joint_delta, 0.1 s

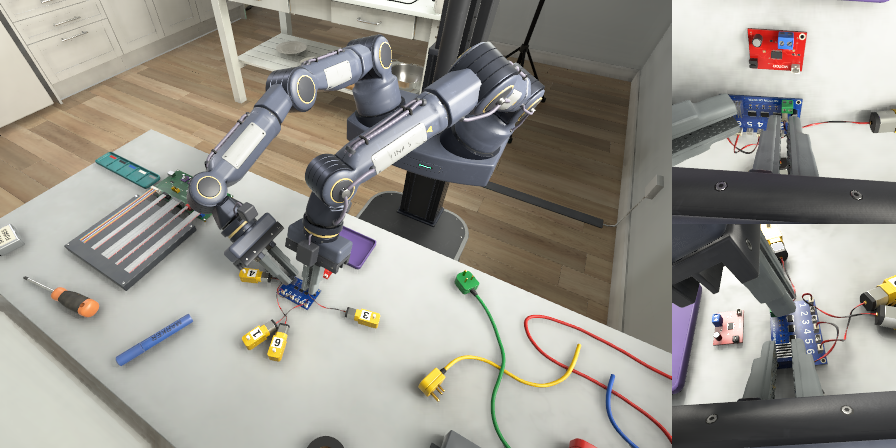R joints 1 82 -1 21 34 79 83, 705 -31 20, 2 79 -61, 100 -2 0, 13. L joints -16 68 5 47 -35 56 30, 706 24 30, 35 -1 -94, 3 100 0, 6. Torso joints 425. Camera 989 257 610, -57 -35 -74, -52 85 -1

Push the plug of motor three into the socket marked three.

R499506496499494496502495 L500501501498501503498501
